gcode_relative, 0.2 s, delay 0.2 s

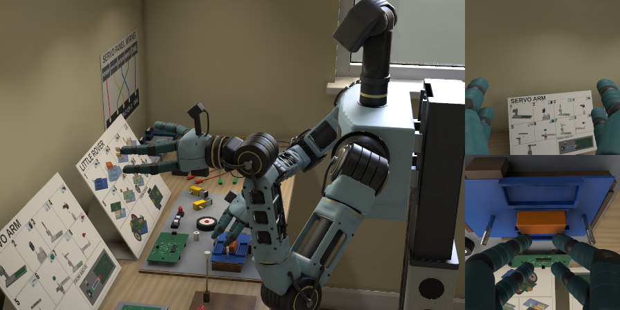R 410 -57 78, 54 1 -84, -3 100 0, 21, tips 18 -19 131, 19 18 131, -19 18 131, -19 -18 131. L 471 373 485, 98 -19 -7, -19 -98 3, 112, tips 19 66 131, 19 -66 131, -19 -66 131, -19 66 131. Base. Camera 82 1598 980, 17 -91 -37, -98 -18 0

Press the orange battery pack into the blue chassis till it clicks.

T1 G91 G1 X-4.8 Y-0.1 Z3.4 A0.0 B0.0 C0.0 S18.9
T1 M100 (thumb) 0.2 1.2 -0.3
T1 M100 (index) 0.0 -0.9 -0.1
